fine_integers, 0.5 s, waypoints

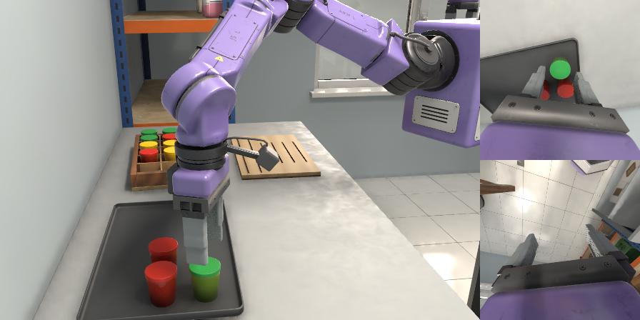R 383 -398 301, 0 0 -100, 0 100 0, 94. L -21 757 92, 0 0 -100, -67 74 0, 56. Base. Camera -525 1014 425, 79 -50 -35, -53 -85 -1
38271,-39804,30125,-13,31410,3,9400,-2136,75736,9198,11348,-29267,10,5568,0,0,0

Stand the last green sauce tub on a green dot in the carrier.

38275,-39801,30126,-21,31410,3,9400,-2161,75863,5305,11475,-29216,13,5568,17,-2,3
